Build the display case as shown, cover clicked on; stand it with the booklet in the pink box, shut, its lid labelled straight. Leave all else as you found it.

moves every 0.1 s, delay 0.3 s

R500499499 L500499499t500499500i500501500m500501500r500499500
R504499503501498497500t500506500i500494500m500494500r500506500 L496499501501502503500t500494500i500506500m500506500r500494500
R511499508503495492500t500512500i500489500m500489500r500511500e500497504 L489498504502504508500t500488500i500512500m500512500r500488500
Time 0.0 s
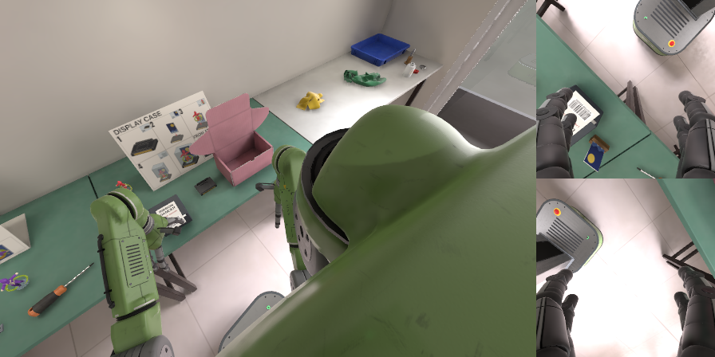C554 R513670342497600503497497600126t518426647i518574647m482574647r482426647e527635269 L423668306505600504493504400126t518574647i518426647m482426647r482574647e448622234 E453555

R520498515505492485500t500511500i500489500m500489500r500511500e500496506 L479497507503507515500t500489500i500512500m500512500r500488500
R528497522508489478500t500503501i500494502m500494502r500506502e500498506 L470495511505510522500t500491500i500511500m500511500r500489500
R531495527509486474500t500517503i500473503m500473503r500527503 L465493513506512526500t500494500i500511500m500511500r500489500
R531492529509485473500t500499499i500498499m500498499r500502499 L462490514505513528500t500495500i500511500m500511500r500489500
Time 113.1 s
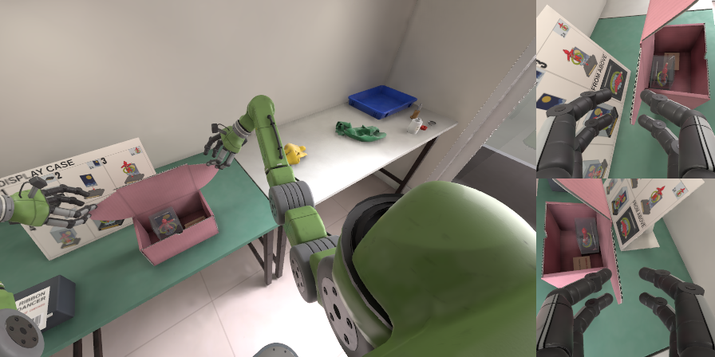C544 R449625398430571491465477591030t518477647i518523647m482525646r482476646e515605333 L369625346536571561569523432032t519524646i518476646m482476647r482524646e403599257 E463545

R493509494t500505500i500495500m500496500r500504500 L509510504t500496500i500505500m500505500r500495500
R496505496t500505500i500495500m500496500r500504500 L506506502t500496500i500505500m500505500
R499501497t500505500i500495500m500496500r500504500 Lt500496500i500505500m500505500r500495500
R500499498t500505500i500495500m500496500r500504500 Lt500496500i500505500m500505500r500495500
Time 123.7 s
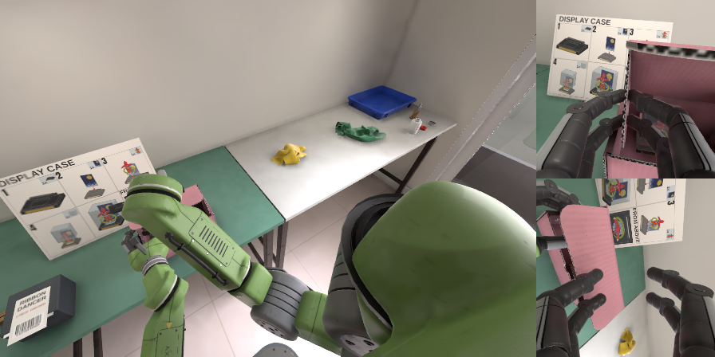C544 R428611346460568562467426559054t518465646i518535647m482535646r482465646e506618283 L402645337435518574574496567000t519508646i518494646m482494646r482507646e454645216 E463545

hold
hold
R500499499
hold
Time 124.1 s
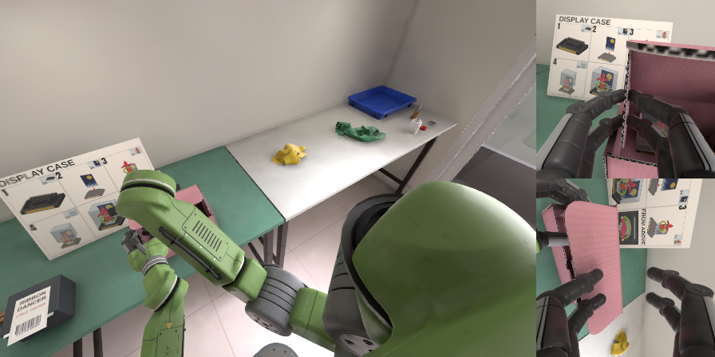C544 R427612346461569560461428558054t518465646i518535647m482535646r482465646e505618284 L402645337435518574574496567000t519508646i518494646m482494646r482507646e454645216 E463545

R501501499 Lt500494497i500506497m500508496r500492496
R501505499 Lt500499500i500501500m500501500r500499500
R501507500 L501499499t500501500i500499500m500499500r500501500
R501507500500499501500 Lt500502500i500499500m500499500r500502500
R501505500 L501500499t500502500i500498500m500499500r500502500
R502503500 L502500498t500503500i500498500m500498500r500503500
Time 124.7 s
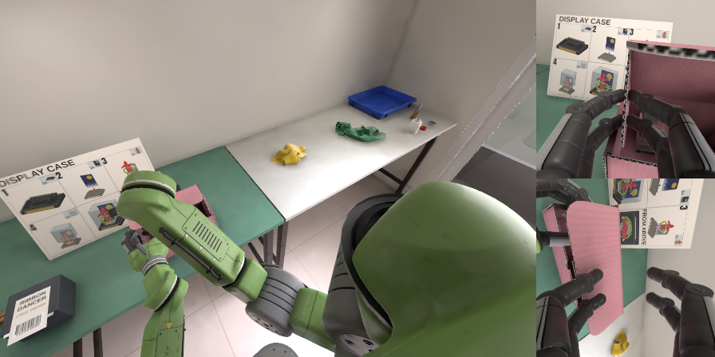C544 R427614346461569560462428558054t518465646i518535647m482535646r482465646e506619283 L402645337435518574574496567000t519509646i518493646m482492647r482508647e454645216 E463545

L504498494499501500500t500508500i500490500m500490499r500509500
Rt500500501 L508496489497503499500t500511500i500487500m500485499r500512500
L512495482495506498500t500508500m500485499
Rt500499501 L517495473492509498500m500492500
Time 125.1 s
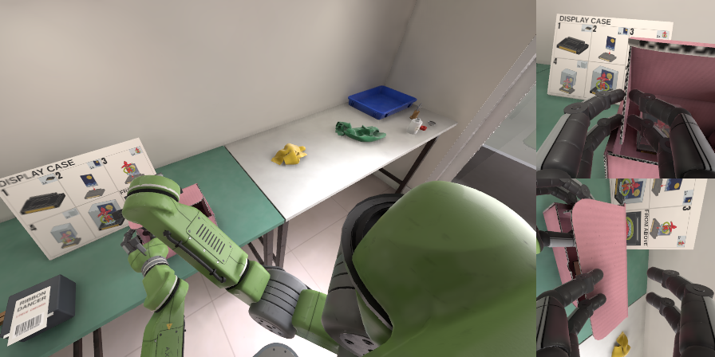C544 R427616346460569560462428558053t518465646i518535647m482535646r482465646e507620283 L403645337435518574574496567006t519512646i518491647m482489647r482511647e455645214 E463545

L510495472494509499500m500499500
L494497478498506501500
L479499484502503503500m500503500
L473500488504501503500
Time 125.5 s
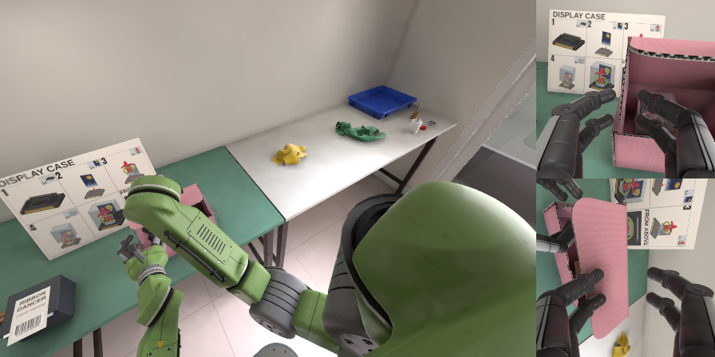C544 R427616346460569560462428558053t518466647i518535647m482535646r482465646e507620283 L408644328443527578581499559027t519521646i518479647m482475646r482522647e456643203 E463545

L471501494504500502500
L471500502503501502500
Rt500498499 L474499511501504501500
L478500518500508500500
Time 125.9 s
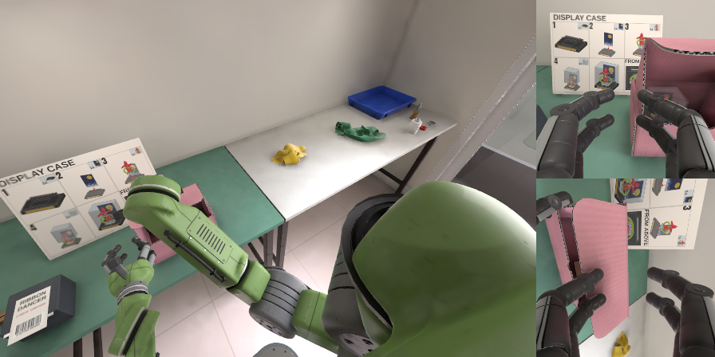C544 R427616347460569560462428558053t518466647i518535647m482535646r482465646e507620283 L399644322446523581583500556027t519521646i518478647m482478646r482522647e459642200 E463545

L483500520500513500500
L490500517501516500500
L496499513502518501500
Rt500499501 L501500511502519501500
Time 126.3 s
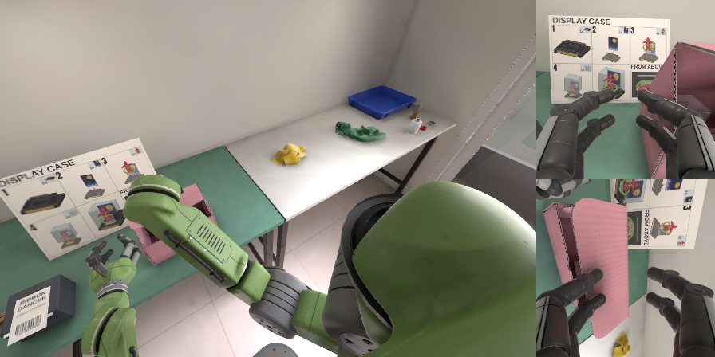C544 R427616347460569560462428558054t518465646i518535647m482535646r482465646e507620283 L388644328453521586588500548027t519521646i518478647m482478646r482522647e456642209 E463545

L502500511502519501500
Rt500500501 L503500510502520500500
L503500510503519500500
L502500510503518500500
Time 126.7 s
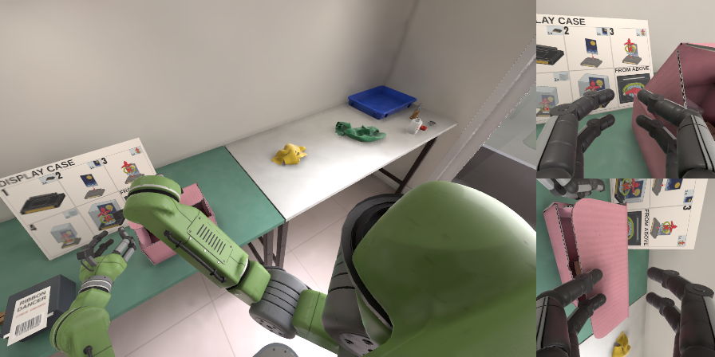C544 R427616346460569560462428558054t518464646i518535647m482535646r482465646e507620283 L387645334477519595597500524027t519521646i518478647m482478646r482522647e450644217 E463545

L502503508502515500500
L502506505501511500500
L503510503500506500500
R501499499 L503511501
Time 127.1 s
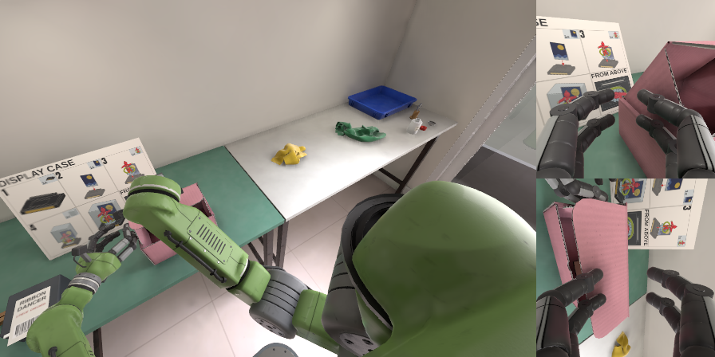C544 R427616346460569560462428558054t518465647i518535647m482535646r482465646e507620283 L389645339505514599600500495027t519521646i518478647m482478646r482522647e442644224 E463545

L503510500
hold
L502510500
Rt500499499
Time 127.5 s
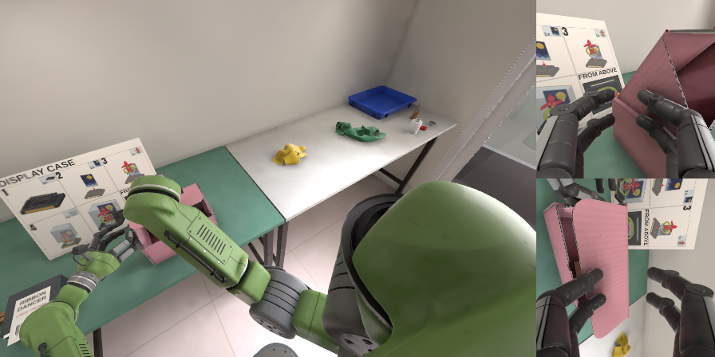C544 R427616346460569560462428558053t518465647i518535647m482535646r482465646e507620283 L389647340510513599599500490027t519521646i518478647m482478646r482521647e439643226 E463545

hold
hold
R500500501 Lr500502500
R500501502
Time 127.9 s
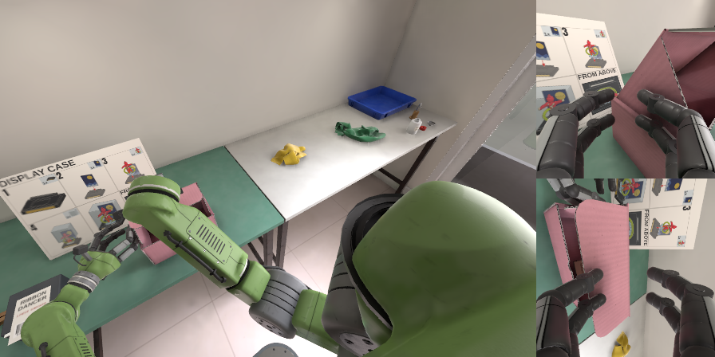C544 R427616347460569560462428558054t518465646i518535647m482535646r482465646e507620284 L389647340510513599599499490027t519521646i518478647m482478646r482521646e439643226 E463545

Rt501500501
R500501501
Lr500502501
hold
R500501501t500499500
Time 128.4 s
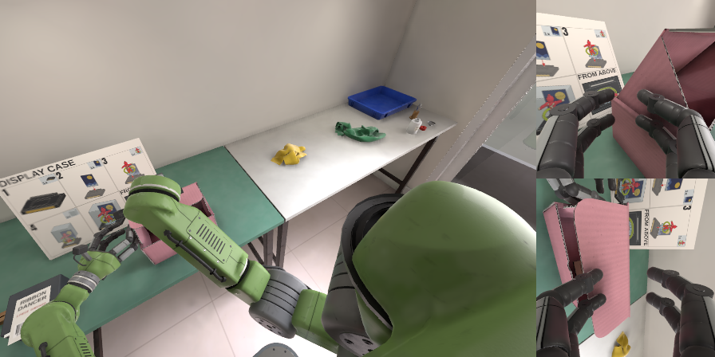C544 R427616347460569560462428558053t519465646i518535647m482535646r482465646e507620284 L389647340510513599599499490027t519521646i518478647m482478646r482521646e439643226 E463545

R499507503499500499500t499499500
R498514504498500499500
R498519506498501499500
R498521507498501499500 Lr500503501
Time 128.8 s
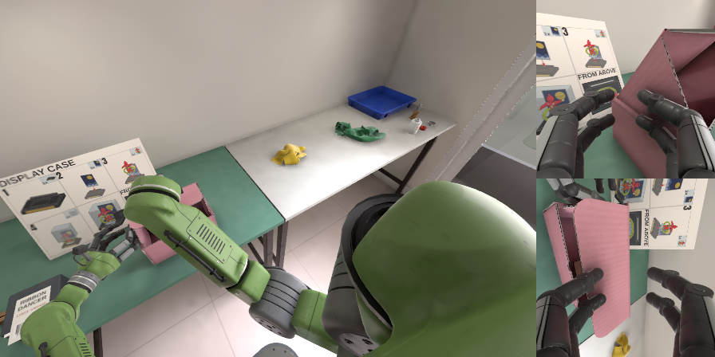C544 R426618348460570559461429558053t519465647i518535647m482535646r482465646e507620284 L389647340510513599599499490027t519521646i518478647m482478646r482521646e439643227 E463545

R496521508498500498500
R495519509498500498500
R494519511497500499500
R493517512498500499500t500498501
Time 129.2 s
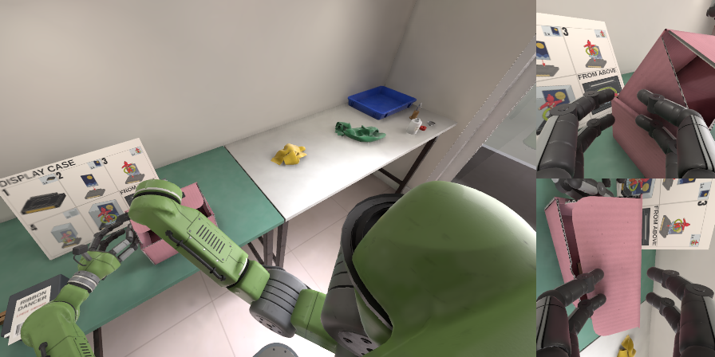C544 R425625350462572558460431561053t518466646i518535647m482535646r482466646e507621285 L389647340510513599599499490027t519521646i518478647m482478646r482521646e439643227 E463545

R495516507502499501500t500499500r500498501
R500516501507500505500t500501500
R504517495511500508500 Lr500503501
R506518491514500509500t500501500
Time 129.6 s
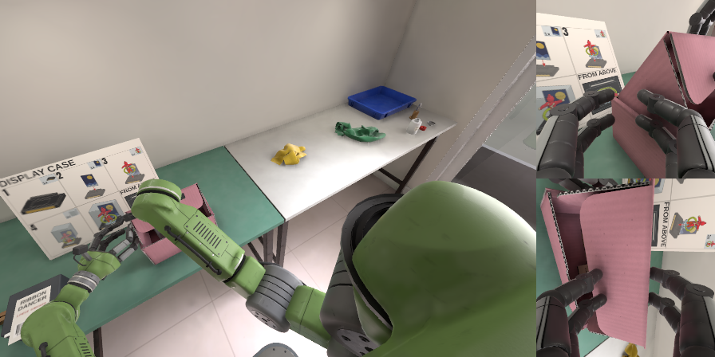C544 R423633353462573557460431561055t518464647i518535647m482535646r482466646e506623286 L389647340510512599599499490027t519521646i518478647m482478646r482522647e439643226 E463545

R506518491514500509500r500499501
R505517492512499508500m500498500
R505513493505499503500i500498500 Lr500504501
R505508493497500498500m500497500r500501500
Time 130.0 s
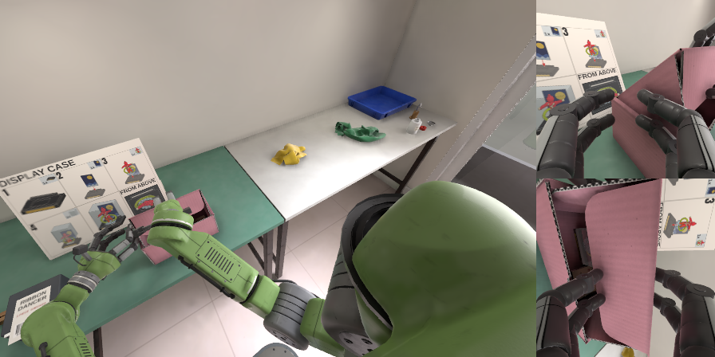C544 R424639351455558568469419549055t518465647i518536647m482537647r482464647e517632279 L389647340510512599599499490027t519521646i518478647m482478646r482521647e438643227 E463545

R504503495491500494500
R503500495489500493500i500496499m500496500
R503504495491500494500m500495500r500503500
R504510494i500495499
